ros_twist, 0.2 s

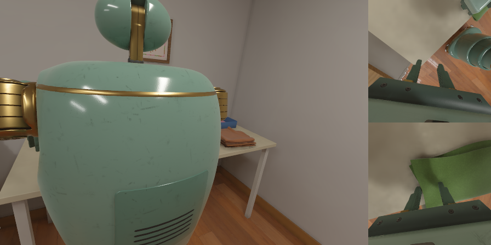R 473 37 16, 0 -14 -99, 0 -99 14, 43. L 455 270 185, 1 0 -100, -87 -50 -1, 40. Base. Camera -394 134 564, 80 -51 -31, -50 -86 11

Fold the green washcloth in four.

right_twist: {linear: {x: 0.000, y: -0.006, z: 0.000}, angular: {x: -0.06, y: 0.01, z: 0.00}}
right_gripper: {position: 0.040}
left_twist: {linear: {x: 0.000, y: 0.000, z: 0.000}, angular: {x: 0.00, y: 0.00, z: 0.00}}
left_gripper: {position: 0.040}
cmd_vel: {linear: {x: 0.000, y: 0.000}, angular: {z: 0.00}}
